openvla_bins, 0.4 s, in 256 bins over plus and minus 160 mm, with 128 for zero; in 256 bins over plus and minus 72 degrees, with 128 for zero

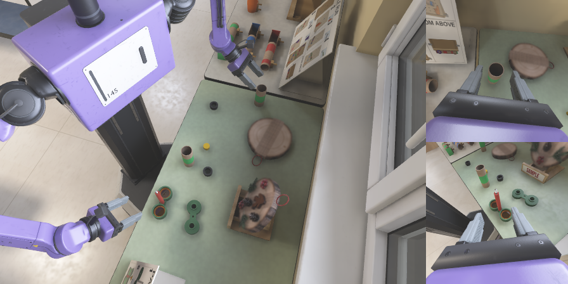R -257 208 918, 61 -22 76, 68 63 -37, 62. L 170 -248 1172, 68 63 37, -48 77 -42, 61. Base. Camera 1041, -2 -49 -87

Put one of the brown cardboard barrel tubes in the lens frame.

128 128 128 128 128 128 167 136 138 138 128 128 128 166 128 128 128
